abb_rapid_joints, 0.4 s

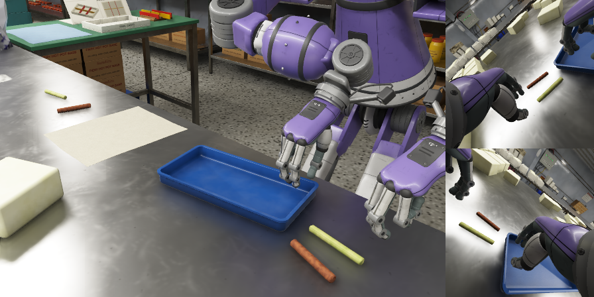R joints 96 -4 -99 93 31 -97 108, 450 143 80, 8 -2 -100, 99 -14 8, 33, tips 15 23 124, 24 71 125, 6 71 125, -10 40 66. L joints 101 79 -98 109 68 -34 19, 485 331 93, 1 0 -100, -94 34 -1, 33, tips 15 -23 124, 24 -71 125, 6 -71 125, -10 -40 66. Torso joints 446. Base. Camera 1004 502 466, -62 -64 -46, -72 70 0
T_ROB_R: MoveAbsJ [95.7,-4.4,-99.3,93.0,31.4,-97.2,107.8], vmax, fine, tool0;
T_ROB_R: g_MoveTo 32.8;
T_ROB_R: Set_thumb [15.0,23.0,124.0];
T_ROB_R: Set_index [23.6,71.1,125.4];
T_ROB_R: Set_middle [5.9,70.6,125.3];
T_ROB_R: Set_ring [-10.2,40.0,65.6];
T_ROB_L: MoveAbsJ [100.6,79.5,-97.7,108.7,67.7,-34.4,19.0], vmax, fine, tool0;
T_ROB_L: g_MoveTo 32.8;
T_ROB_L: Set_thumb [15.1,-23.0,124.0];
T_ROB_L: Set_index [23.8,-71.1,125.4];
T_ROB_L: Set_middle [5.8,-70.6,125.3];
T_ROB_L: Set_ring [-10.0,-40.1,66.4];
Set_torso [445.9];
Set_base [0.0,0.0,0.0];

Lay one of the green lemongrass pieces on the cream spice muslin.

T_ROB_R: MoveAbsJ [95.7,-4.3,-99.3,93.2,31.4,-97.2,107.9], vmax, fine, tool0;
T_ROB_R: g_MoveTo 33.3;
T_ROB_R: Set_thumb [14.7,22.2,124.3];
T_ROB_R: Set_index [23.6,71.0,125.0];
T_ROB_R: Set_middle [5.9,70.8,125.4];
T_ROB_R: Set_ring [-10.2,40.0,65.5];
T_ROB_L: MoveAbsJ [100.6,79.5,-97.7,108.9,67.5,-34.5,19.2], vmax, fine, tool0;
T_ROB_L: g_MoveTo 33.1;
T_ROB_L: Set_thumb [14.7,-22.2,124.3];
T_ROB_L: Set_index [23.8,-70.8,125.5];
T_ROB_L: Set_middle [5.8,-70.8,125.4];
T_ROB_L: Set_ring [-10.0,-40.0,65.9];
Set_base [18.9,48.7,0.0];
